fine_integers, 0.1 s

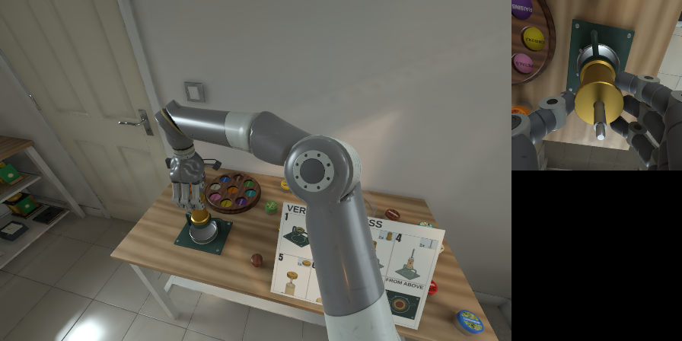R 491 449 208, 0 0 -100, -100 -4 0, 53, tips 0 -36 175, 30 29 176, 0 40 178, -30 29 176. Base. Camera 26 170 724, 77 12 -62, 15 -99 0
49090,44853,20812,22586,-21775,-34,5287,0,-3641,17495,3034,2911,17608,0,3976,17795,-3034,2932,17600,0,0,0

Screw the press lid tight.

48855,44835,20891,17440,-26017,58,3800,0,-1638,17021,3034,2439,17594,0,2246,17503,-3034,2460,17582,2,0,0
